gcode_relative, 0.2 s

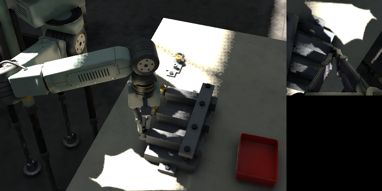R 639 -44 88, 0 0 -100, -67 -74 0, 8. Base. Camera 1134 -553 895, -50 51 -70, 72 70 0

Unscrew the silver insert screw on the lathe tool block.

G91 G1 X-2.1 Y-3.0 Z0.1 A0.1 B-0.1 C25.9 S0.0
